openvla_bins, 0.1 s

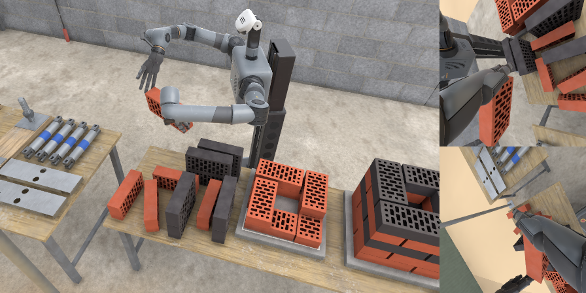R -336 -324 1426, 0 74 -67, -37 62 69, 26, tips 58 103 74, 33 142 97, 6 149 106, -23 153 85. L -232 -101 1360, -64 30 70, -75 -10 -65, 28, tips 58 -103 74, 33 -142 96, 6 -153 101, -22 -144 98. Base. Camera 1455, 5 -69 -72

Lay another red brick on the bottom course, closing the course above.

128 128 128 128 128 128 70 128 128 128 128 128 128 128 128 128 128 128 128 128 128 128 128 128 128 73 128 128 128 128 128 128 128 128 128 128 128 127 128 128 128
